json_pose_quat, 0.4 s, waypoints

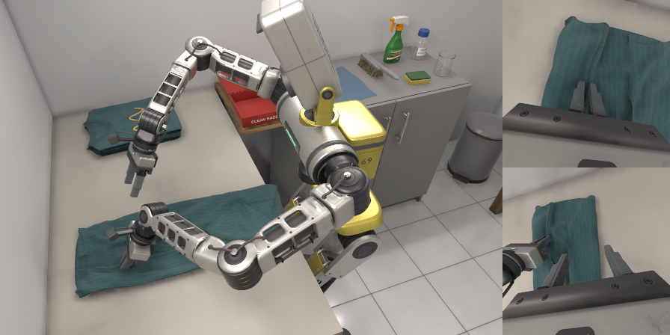R 561 -107 916, 45 25 -86, 22 -96 -16, 66. L 610 78 802, 53 0 -85, -1 -100 0, 9. Base. Camera 423 779 1748, -18 -71 -68, -97 25 -1
{"right": {"position": [0.561, -0.107, 0.916], "rotation": [0.108, -0.960, -0.087, -0.244], "gripper": 0.066}, "left": {"position": [0.610, 0.078, 0.802], "rotation": [0.001, 0.961, -0.003, 0.277], "gripper": 0.009}, "base": [0.000, 0.000, 0.000]}

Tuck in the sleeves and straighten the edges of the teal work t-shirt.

{"left": {"position": [0.610, 0.078, 0.803], "gripper": 0.004}}
